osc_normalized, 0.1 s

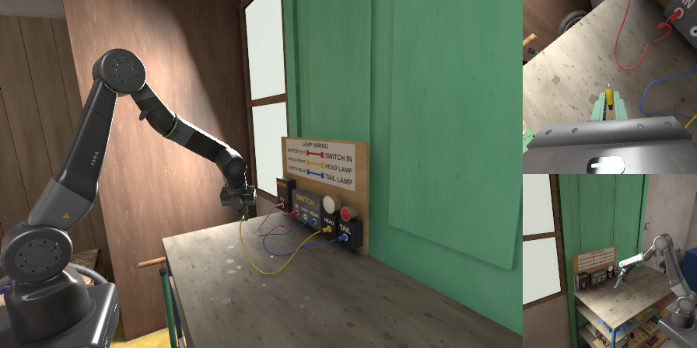R 578 201 115, 20 37 -91, 88 -47 0, 13. Base. Camera 354 -707 450, 31 93 -20, 94 -33 -7

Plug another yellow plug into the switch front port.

[0.065, -0.001, 0.004, 0.002, 0.004, -0.118, 1.00, 0.000, 0.000, 0.000]
